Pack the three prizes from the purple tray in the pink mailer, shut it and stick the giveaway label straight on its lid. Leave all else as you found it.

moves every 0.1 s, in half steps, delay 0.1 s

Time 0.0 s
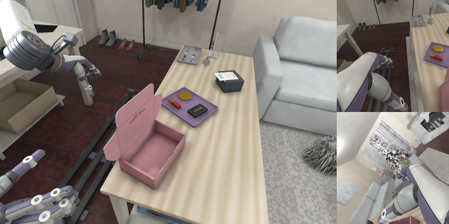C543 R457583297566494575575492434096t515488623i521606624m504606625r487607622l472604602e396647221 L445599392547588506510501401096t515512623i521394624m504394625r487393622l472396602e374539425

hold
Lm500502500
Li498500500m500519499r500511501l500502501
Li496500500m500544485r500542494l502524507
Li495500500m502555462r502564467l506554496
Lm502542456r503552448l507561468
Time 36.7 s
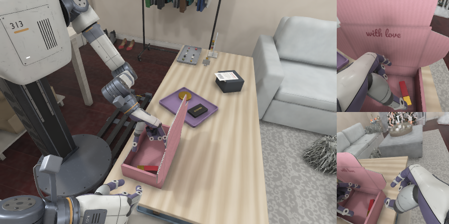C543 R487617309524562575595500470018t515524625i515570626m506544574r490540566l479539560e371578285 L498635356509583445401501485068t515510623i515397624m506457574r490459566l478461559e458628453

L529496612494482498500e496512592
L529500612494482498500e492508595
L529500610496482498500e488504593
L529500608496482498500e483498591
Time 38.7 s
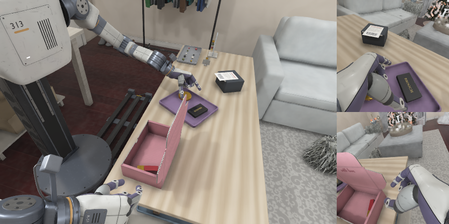C543 R487617309524562575595500470018t515524625i515570626m506544574r490540566l479539560e371578285 L539640441543572446421500438070t515511623i515395624m506457574r490459566l478461559e448620516

hold
hold
L500500498
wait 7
L511518485500498500500
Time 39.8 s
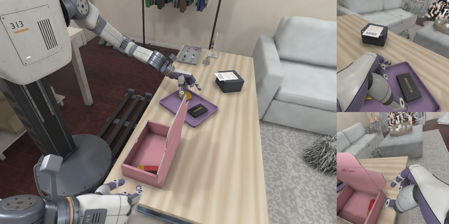C543 R487616309524562575595500470018t515524625i515570626m506544574r490540566l479539560e371578285 L539640441543572446421500438070t515511623i515395624m506457574r490459566l478461559e448620516

L522536471
L530548460498498500500
L530548464
L524546468
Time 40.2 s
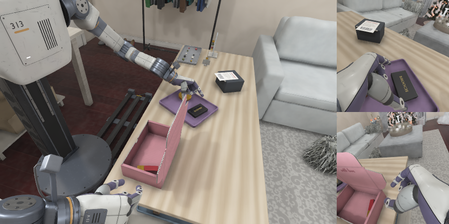C543 R487617309524562575595500470018t515524625i515570626m506544574r490540566l479539560e371578285 L544647435543572446422500437070t515511623i515395624m506457574r490459566l478461559e449624509

L521540475
L515534481e507510476
L511526485t500491501i500509501e505504484
L508516494t500492502i500510502
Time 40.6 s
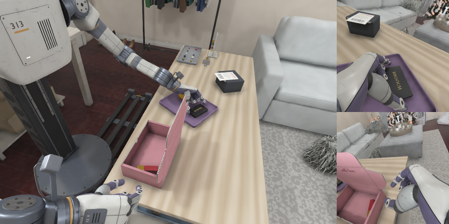C543 R487617309524562575595500470018t515524625i515570626m506544574r490540566l479539560e371578285 L548655430544572446422500437070t515511623i515395624m506457574r490459566l478461559e450627501

L504508496t500489502i500510502m500500499r500500499l501500499
Lt500497501i500502501m500500501r500501500l501500500
Lt500491501i500508501m500500499r500500499l501500499
Lt500485502i500515502m500500497r500500497l500500497
Lt500482502i500518502
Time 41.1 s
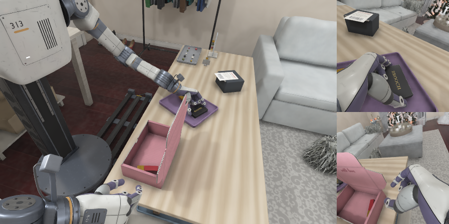C543 R487616309524562575595500470018t515524625i515570626m506544574r490540566l479539560e371578285 L548656429544572446422500437060t515504625i515402626m506457574r490460565l479461559e451627500

Lm500500497r500500497l501500497
L500488500m500500497r500500497l501499498
L500464500t500484501m500500497l501499498
L490436495m500500497r500500497l500500498
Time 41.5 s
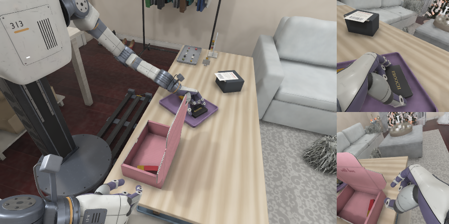C543 R487616309524562575595500470018t515524625i515570626m506544574r490540566l479539560e371578285 L548656429544572446422500437058t515503625i515404626m506456570r490460562l479460555e451627500

L471418488500504498500m500500497l500500498e513486513
L444422475500508500500m500500497r500499497l500500498e505490518
L422446465500514500500e493496516
L405468454500518500500m500499497r500499498l500499499e481506511
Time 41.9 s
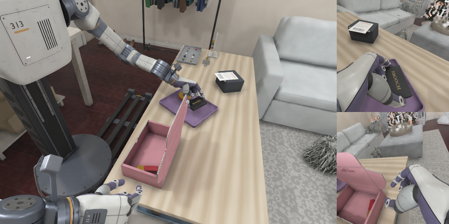C543 R487617309524562575595500470018t515524625i515570626m506544574r490540566l479539560e371578285 L543641427543571445421500439058t515503625i515404626m506456566r490460558l479460553e453625503

L403476448500518500500e480508505
L406478440500518500500
L416482429500520500500r500499499l500499499
L429488416500520500500
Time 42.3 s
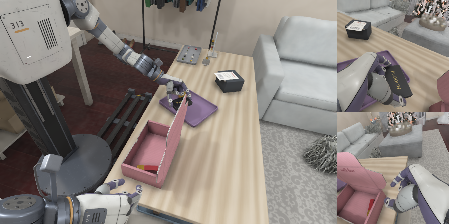C543 R487616309524562575595500470018t515524625i515570626m506544574r490540566l479539560e371578285 L523635416536572440414500449058t515503625i515404626m506455563r490459557l478459552e449627503

L442492405500518500500e508522439
L456496396500518500500e516518429
L465502392500520500500e517514423
L473504391500520500500e515512421
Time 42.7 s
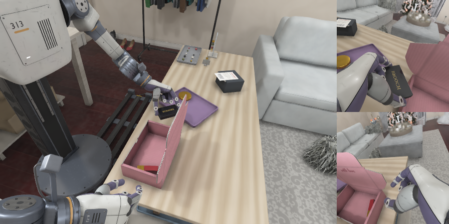C543 R487616309524562575595500470018t515524625i515570626m506544574r490540566l479539560e371578285 L511633400529572436409500459058t515503625i515404626m506455563r490458556l478458551e450631492

L475504391500518500500e515506419
L477504389500518500500e513502417
L475504389500518500500e511498419
L481504413500514500500
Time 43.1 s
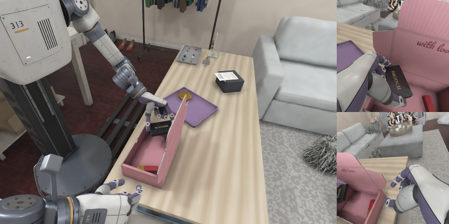C543 R487616309524562575595500470018t515524625i515570626m506544574r490540566l479539560e371578285 L505634374519572433404501473058t515503625i515404626m506455563r490458556l478458551e453633475

L489500457498508500500
L497500490
hold
hold
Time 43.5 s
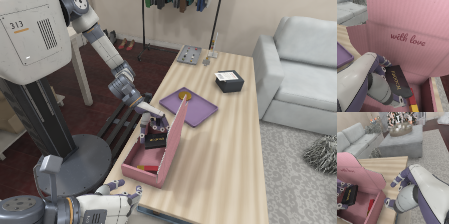C543 R487617309524562575595500470018t515524625i515570626m506544574r490540566l479539560e371578285 L502635363514572432402500480058t515503625i515404626m506455563r490458556l478458551e454633466

hold
hold
L498514492512506503500
L495530484524510505500
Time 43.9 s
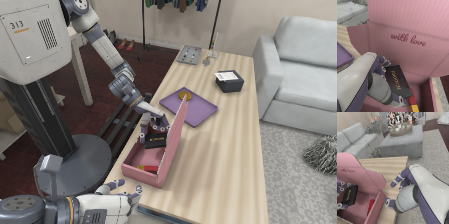C543 R487617309524562575595500470018t515524625i515570626m506544574r490540566l479539560e371578285 L502635363514571432402500480058t515503625i515404626m506455563r490458556l478458551e454633466

L497538480530512504500
L495542482528512504500
L495546488518508503500
L496554492e496504498
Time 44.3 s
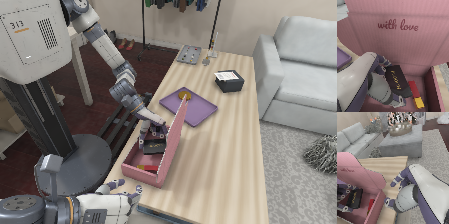C543 R487617309524562575595500470018t515524625i515570626m506544574r490540566l479539560e371578285 L501642360507583445401500487058t515503625i515404626m506455563r490458556l478458551e457630461

L498554496
L500548500
L500536500
L500526500t500488501i501512501r500499500
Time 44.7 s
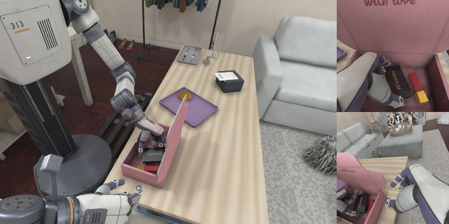C543 R487616309524562575595500470018t515524625i515570626m506544574r490540566l479539560e371578285 L500652359506585448401500489058t515503625i515404626m506455563r490458556l478458551e455632461

L500516500t500496501i500504501
Lt500501500i500499500r500501500
Lt500503500i500497500r500501500
Lt500503500i500497500
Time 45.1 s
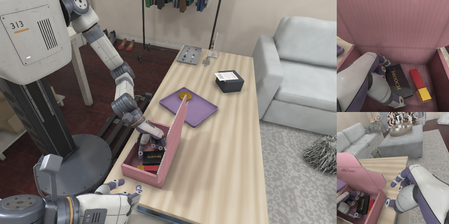C543 R487616309524562575595500470018t515524625i515570626m506544574r490540566l479539560e371578285 L500657359506585447401500489061t515504624i515403626m506455563r490458556l478458551e454633462

L500500500
hold
hold
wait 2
L500472502
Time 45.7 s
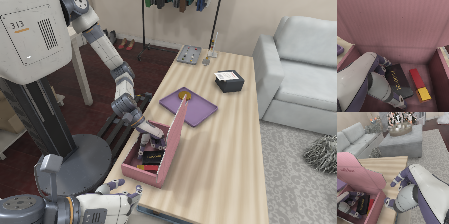C543 R487616309524562575595500470018t515524625i515570626m506544574r490540566l479539560e371578285 L500657359506585447401500489065t515508624i515400626m506455563r490458556l478458551e454633462

L502442504e520488497
L505412510m500501502r500500502l500501501e530480496
L507406522500502502500t500496500i500502500m500501511r500501510l501503509e532478502
L513416547i500502500m500501511e528482528
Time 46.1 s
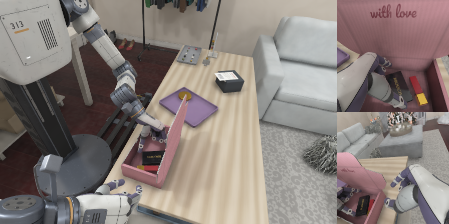C543 R487616309524562575595500470018t515524625i515570626m506544574r490540566l479539560e371578285 L501644361506585447401500489064t515507624i515401626m506456564r490459557l478459551e457631461

L521442575500502500500t500496500e522486559
L526468597500502500500t500498500e513490585
L526486605500504500500i500496498e504490600
L527496609t500499500i500496498e496488606
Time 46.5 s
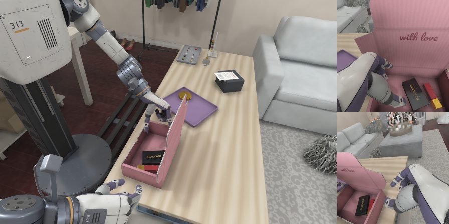C543 R487617309524562575595500470018t515524625i515570626m506544574r490540566l479539560e371578285 L505633376505585447400500490056t515503625i515407627m506457574r490459566l479461560e462627472

L527498609t500498500i500494498e492480609
L527500609500502500500t500493501i500499500m500500498r500500498l500500498
L529500608t500500499i500496498m500500501r500501500l500499500
L531500608500502500500t500502499m500500501l500500501
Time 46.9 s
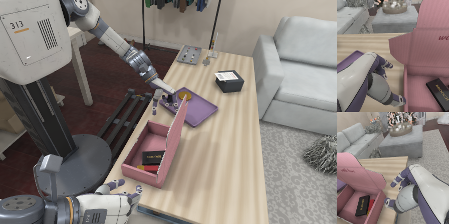C543 R487616309524562575595500470018t515524625i515570626m506544574r490540566l479539560e371578285 L510633399504585447400500492052t515499625i515406627m506457573r490459565l479461559e460624494

L532500604500504500500i500497498m500500501l500500501
L534502606t500502500e478440603
L534504604i500496498e478432598
L536506604500502500500t500499500i500494498
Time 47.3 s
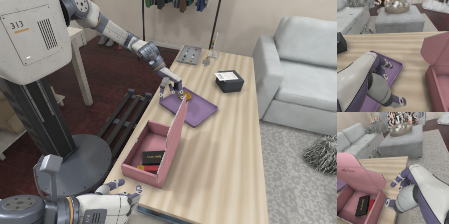C543 R487616309524562575595500470018t515524625i515570626m506544574r490540566l479539560e371578285 L517633420503585447400500494055t515502624i515407627m506457574r490460566l479461560e456614516

L538508606t500493501i500498499m500500499r500499499l500500499
L540508606500502500500t500499500i500495498m500499500r500499500l501500500
L540508604t500501500i500496498m500499500
L538508602502502500500i500495498m500500501
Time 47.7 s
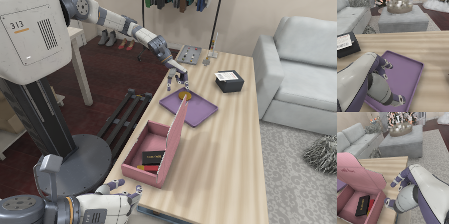C543 R487616309524562575595500470018t515524625i515570626m506544574r490540566l479539560e371578285 L525634442502585447400500496052t515499625i515407627m506456574r490460566l479461559e450598533

L538508604t500502500i500496498
L540508606500502500500i500496498e502384534
L538506596i500496498
L526502563500502500500t500496501i500495499m500500499
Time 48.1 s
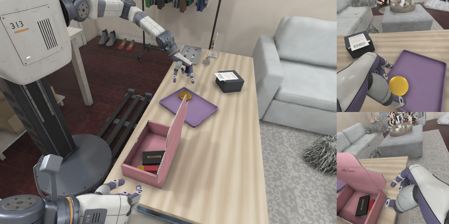C543 R487616309524562575595500470018t515524625i515570626m506544574r490540566l479539560e371578285 L533636463501585447400500497055t515502624i515407627m506456575r491459566l479461560e448578542

Lt500490501i500501500m500500497r500500498l500500498
Lt501484501i500508501r500500497l500500497
Lt500486500i500511501m500500497
Lt500509499i500495498m500500502r499500502l500500502
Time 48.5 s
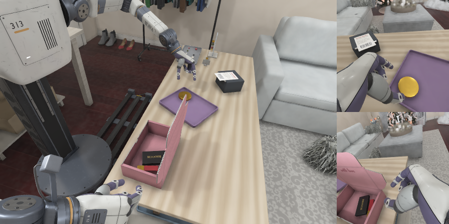C543 R487617309524562575595500470018t515524625i515570626m506544574r490540566l479539560e371578285 L535636468501585447400500498041t515490626i515411628m506456572r491459564l479461557e450568543

L500512494i500492498r499500502l500500502
L499534480i500492498
L498554468r500500501l500500501
L500560464
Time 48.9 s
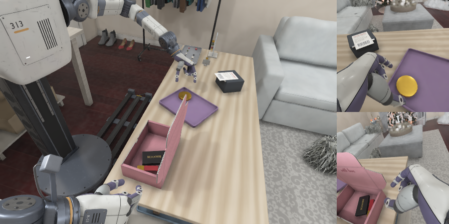C543 R487616309524562575595500470018t515524625i515570626m506544574r490540566l479539560e371578285 L535641466501585447400500498055t515501625i515405626m506456574r490460565l479461559e449575543

L500556466
L500552472
L501544478500498498500
L499536484
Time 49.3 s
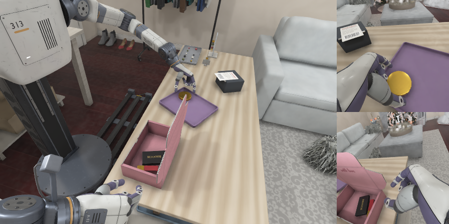C543 R487616309524562575595500470018t515524625i515570626m506544574r490540566l479539560e371578285 L535652460501585447400500498056t515502625i515405626m506456574r490460566l479461560e448592538

L499524490t500489500i500511500
L500512494
L500504496t500489500i500510500
Lt500501500i500499500
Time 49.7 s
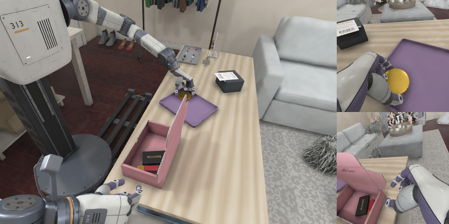C543 R487616309524562575595500470018t515524625i515570626m506544574r490540566l479539560e371578285 L535656457502585447400500497044t515493625i515414626m506456574r490460566l479461560e447598535

Lt500496500i500505500m500500499r500500499l500500499
Lt500489500i500511500m500500497r500500497l501500497
Lt500485499i501515499
L500496500m500500497r500500497
L500474500t501484499i501516499m500500497r500500497l501500497
L500448496t501483499m500500497
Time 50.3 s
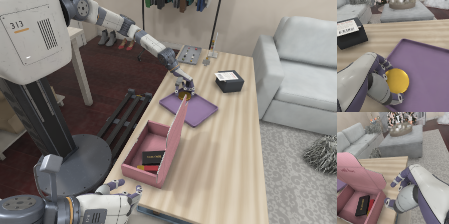C543 R487616309524562575595500470018t515524625i515570626m506544574r490540566l479539560e371578285 L535656457502585447400500497042t515492624i515415626m506456571r490460563l479461557e447599535

L491426479m500500497r500500497
L477420455m500500497r500500497l500500498
L466438428
L458462408m500500497r500499497l500499498
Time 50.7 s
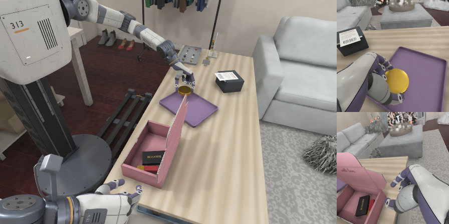C543 R487616309524562575595500470018t515524625i515570626m506544574r490540566l479539560e371578285 L533643453502585447400501497042t515492624i515415626m506456567r490460560l479461554e448594536

L452476397
L452480395
L452482395m500499498r500499499l500499499e526562432
L456484394
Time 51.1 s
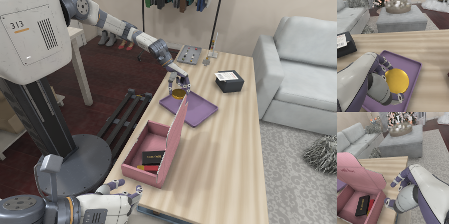C543 R487617309524562575595500470018t515524625i515570626m506544574r490540566l479539560e371578285 L523637433502585447400500497042t515492624i515415626m506456565r490459557l479460552e451606527

L458486394
L459490392r499499499l500499499
L461494390
L463498388
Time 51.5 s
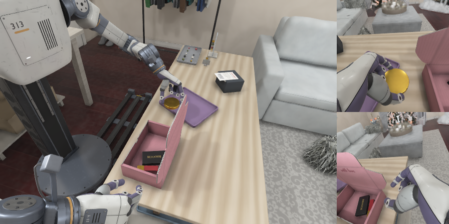C543 R487617309524562575595500470018t515524625i515570626m506544574r490540566l479539560e371578285 L515634412502585447400500497042t515492624i515415626m506455563r490458557l478459551e456618510

L467502388e520532393
L471504388
L471504388
L471504388
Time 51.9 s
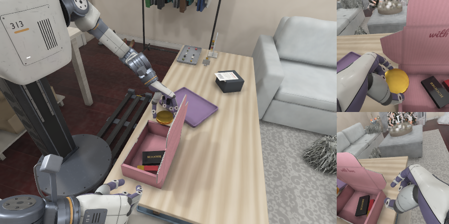C543 R487616309524562575595500470018t515524625i515570626m506544574r490540566l479539560e371578285 L508634389502585447400501497042t515492624i515415626m506455563r490458556l478458551e460626488

L471504388e504508394
L474504395e502502404
L482504433
L492500474
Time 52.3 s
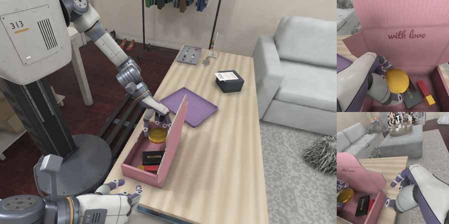C543 R487617309524562575595500470018t515524625i515570626m506544574r490540566l479539560e371578285 L502635366502585447400500497042t515492624i515415626m506455563r490458556l478458551e461628466

hold
hold
hold
hold
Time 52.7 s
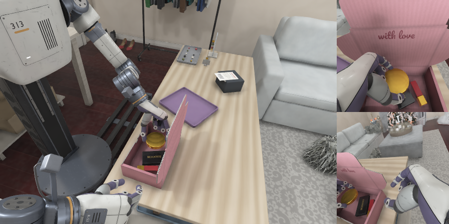C543 R487616309524562575595500470018t515524625i515570626m506544574r490540566l479539560e371578285 L501635363502585447400500497042t515492624i515415626m506455563r490458556l478458551e460628463

L497520490500502502500
L493540480
L493554480
L495554488
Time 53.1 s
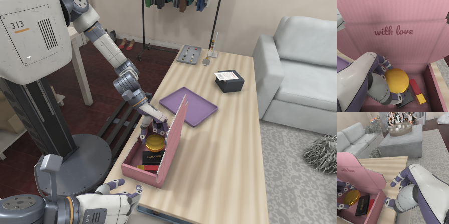C543 R487616309524562575595500470018t515524625i515570626m506544574r490540566l479539560e371578285 L500639361501585447400500498042t515492624i515415626m506455563r490458556l478458551e459629462

L498552496
L500546500
L500534500e494504508
L500526500t501488499i501512499r500499500
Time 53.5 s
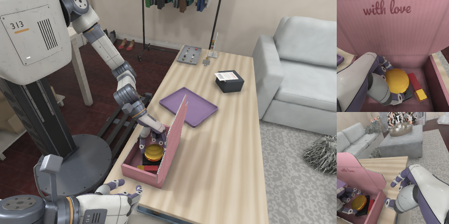C543 R487616309524562575595500470018t515524625i515570626m506544574r490540566l479539560e371578285 L500649359501585447400500498042t515492624i515415626m506455563r490458556l478458551e455632463

L500514500t500496500i500504500
L500506500t500501500i500499500r500501500
Lt500503500i500497500r500501500
Lt500505500i500495500
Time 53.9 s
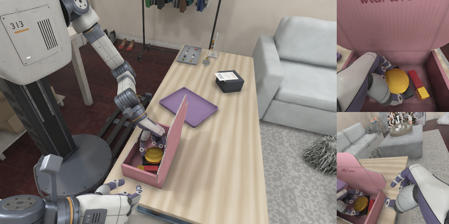C543 R487616309524562575595500470018t515524625i515570626m506544574r490540566l479539560e371578285 L500653359501585447400500498045t515494624i515414625m506455563r490458556l478458551e455632463

Lt500506500i500494500m500501505r500501504l500502504
Lt500503500i500496500m500502507l500501503
Lm500502508r500501507l501502506
R497506510500504500500t500506500i500494500 L500486500m500500506l501500503
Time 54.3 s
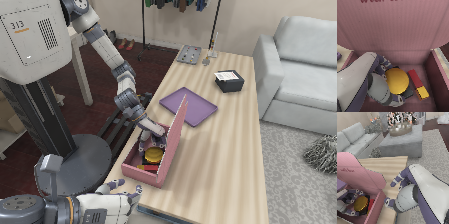C543 R487617309524562575595500470018t515524625i515570626m506544574r490540566l479539560e371578285 L500653359501585447400500498052t514499624i515408625m506457568r490459560l478460554e455632463

R491518525500508500500 L500460500m500499504r500500504l500500503
R488526539500510500500i501493500 L496432502500502496500r500500502l500500502
R485528543500510500500i500496499 L488412505504506492500r500500502e526480494
R485526543500510500500t500507498i501492498m500500499r500500498l500500499 L486402507505510488500t500489500i500511500m500500501r500500502l501501502e534474496
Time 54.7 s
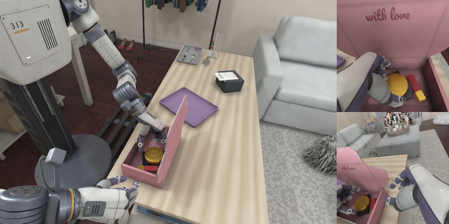C543 R486620313527562574594500466009t515530625i515564626m506544574r490540566l479539560e369577284 L500646359501585447400501498051t514498624i515408625m506456573r490460564l478460557e457631462

R487526543500510500500t500503499i500496499m500500501r500500499 L488396507505512486500e538472494
R487528543500510500500t500507498i501493498m500500499r500500498l500500498 L490398507505514486500t500489500i500511500e537470490
R486528541500510500500t501509497i502490497m500500497r500500497l501500497e510462495 L496396504505514486500t500490500i500511500e541464484
R486524537500510500500t500499500i500501500m500500501r500500501l501500500e514464495 L500406504505512488500t500490500i500512500e539464482
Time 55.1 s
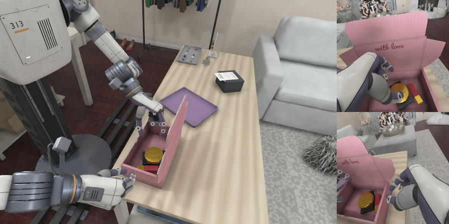C543 R483626323533562571591500458000t515536623i516556624m506544573r490540565l478539559e367575284 L497622361506586450401511508034t514487625i515420626m506456574r490460566l479461559e464625461

R488518533502508500500t500501500i499500500m500500499r500501500l501500500e506488500 L502422502503510490500t500491500i500511500e533468484
R492516529t499493503i498509503m500500502r500500502l500500502e494522502 L502438500502508492500t500491500i500506500e525472486
R493516524500506500500i499506502m500500501e488546507 L502442500502506492500t501499499i501505499
R490520529500508500500e479564511 L504430500503508490500t500499500i500502500
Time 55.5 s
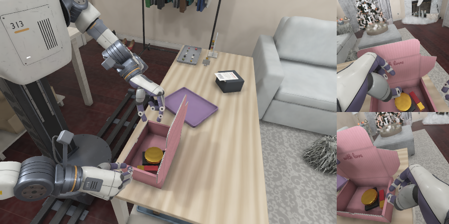C543 R481630329536562570589500454001t515535624i516558625m506544573r490540565l479539559e368572283 L497607361509587451403518515017t515476625i515431626m506456574r490460566l479461559e471619458

R488524533500510500500t500499500r500500501 L510410499505512486500t500498499i500504499
R489518525500508500500 L530406492505512484500t501491498i501509498m500500498r500500498l500500499
L553422485505512486500t500499500i500501500m500500501r500501500l500500501
L577452475503512486500t500496499i500503499m500500499r500500499l500500499
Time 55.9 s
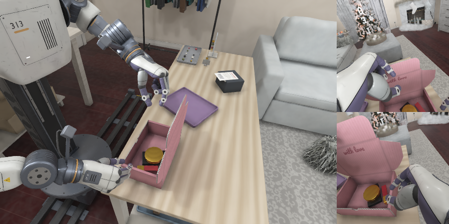C543 R479633335540562568586500449005t515532624i516561625m506544574r490540566l479539559e364584286 L502590361514587453406527522010t515472623i516438624m506456573r490460565l479461559e477610453

L591478473503514486500t500502501i499494501m500500501r500500501l500500501
L567496480503510490500t500501501i499496501
hold
L504500498
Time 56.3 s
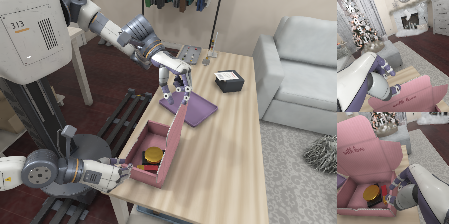C543 R479634335540562568586500449005t515532624i516561625m506544574r490540566l479539559e364585286 L516585356517588455411533531013t515473624i515433625m506456574r490460566l478461560e482602452

hold
hold
R502512506 L498518500498498498500t500497499i500503499e499508512
R503524510500498500500 L496534502t501492498i501508498m500500499r500500498l500500499
